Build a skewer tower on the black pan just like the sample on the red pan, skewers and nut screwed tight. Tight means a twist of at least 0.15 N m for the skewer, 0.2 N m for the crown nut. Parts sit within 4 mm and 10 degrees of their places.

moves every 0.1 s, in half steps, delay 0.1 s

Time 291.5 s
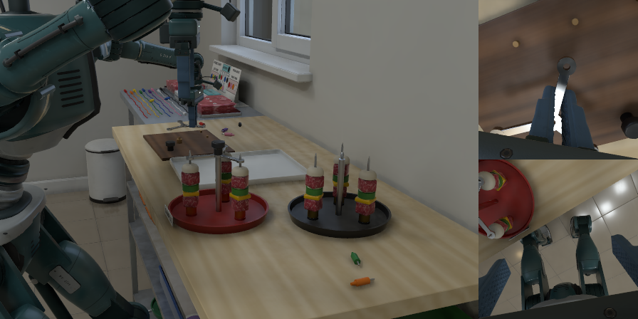C517 R479543494500600500500500400110e468502422 L468608691501600500479500402009e409536646

B507480443
B506484453
B504490469
hold
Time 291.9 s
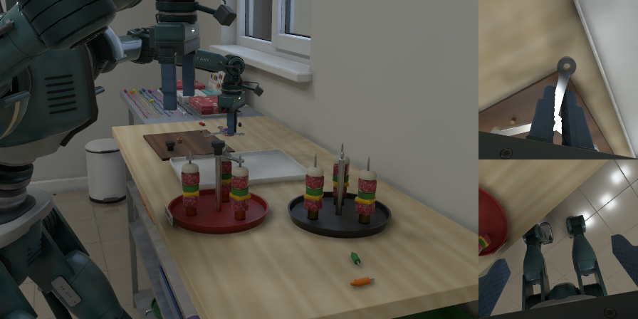C517 R478543471500600501483501401110e454502402 L499608667500600500463500407009e434536633

hold
hold
hold
hold
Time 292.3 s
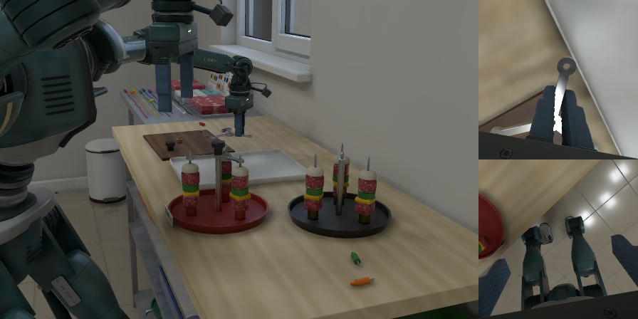C517 R477543469501600500481500402110e453502400 L503608664501600500461500408009e437536631

hold
hold
L504496489500506500500
L510492474500514500500
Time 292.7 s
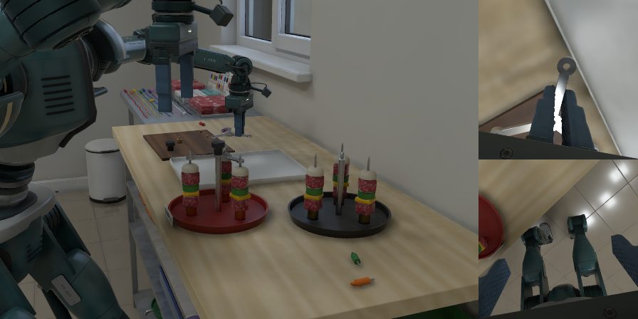C517 R477543469500600500481500402110e453502400 L503608664500600500461500408009e437536631

L519484451500528500500
L527478429500540500500
L536472413499550502500
L540470402499556502500
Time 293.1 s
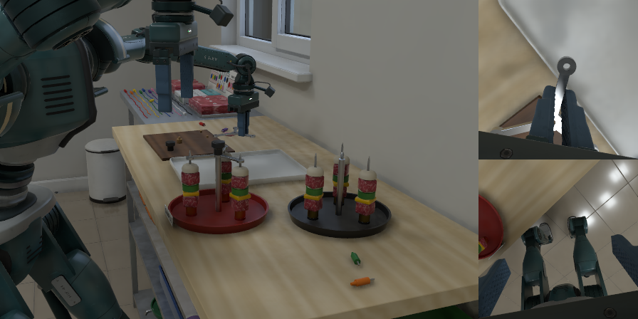C517 R477543469500600500481500402110e453502400 L507605654501600500444501417009e436535631

L540470397497558501500
L539470399498556499500
L541470400500556500500
L541470400499558502500
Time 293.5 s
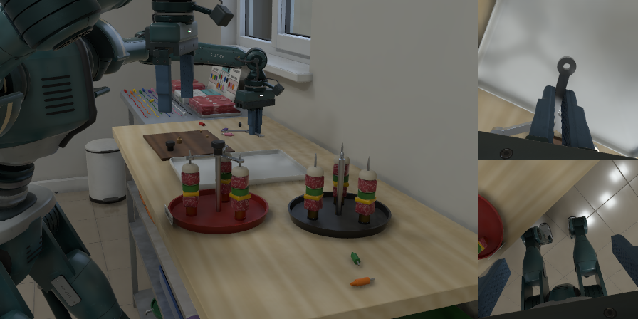C517 R477543469500600500481500402110e453502400 L515598633500600500415500447009e440537630

L541470400499558502500
L541468400500556500500
L539468399500556500500
L539470399500558500500
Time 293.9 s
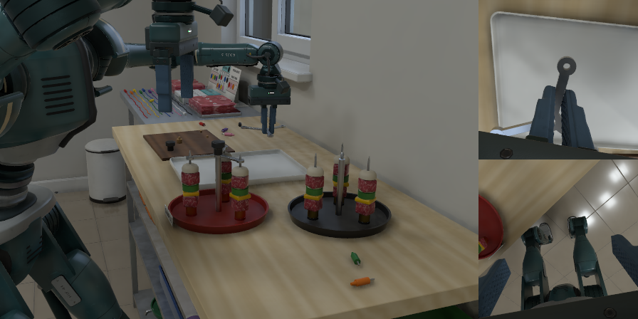C517 R477543469500600500481500402110e453502400 L524592611500600500401500488009e450542626

L541470398500558500500e565506461
L541470400500556500500e567502455
L539472399498556499500
L539476399498558499500
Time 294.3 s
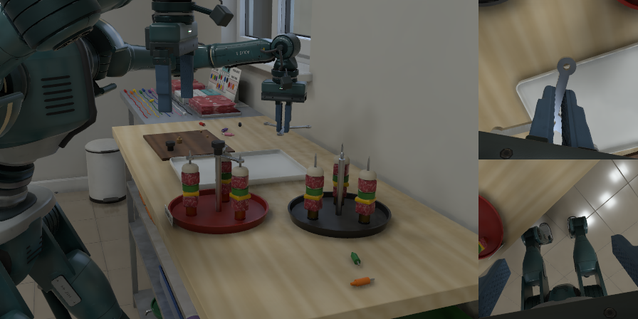C517 R477543469500600500481500402110e453502400 L532585589500600501405500530009e464544618

L541480400500558500500
L541484398500556500500
L540488397500556500500
L539492399500556500500
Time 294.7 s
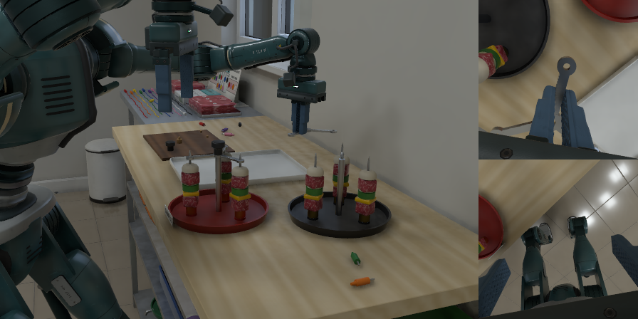C517 R477543469501600500481500402110e453502400 L541581567500600500426500568009e478544604

L539498406499552497500
L534502419499546497500
L522504442500534500500
L514502463500520500500
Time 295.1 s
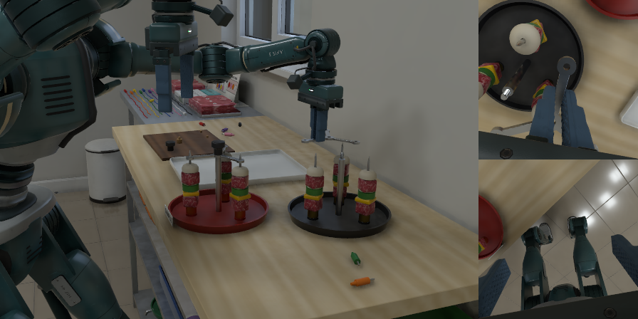C517 R477543469501600500481500402110e453502400 L549580547500600500457500590009e488543589

L506502483
L502500494499502497500
hold
L499500502500500500500
